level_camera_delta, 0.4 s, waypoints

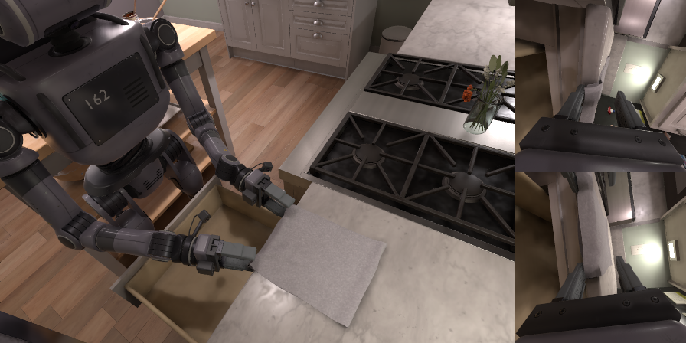R -94 615 282, 98 13 -16, 13 -99 -3, 56. L -2 611 412, 76 13 -64, 11 -99 -7, 56. Camera 1537, -10 74 66, 99 13 0

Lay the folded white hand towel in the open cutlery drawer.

R498488502 L498487502500500500500
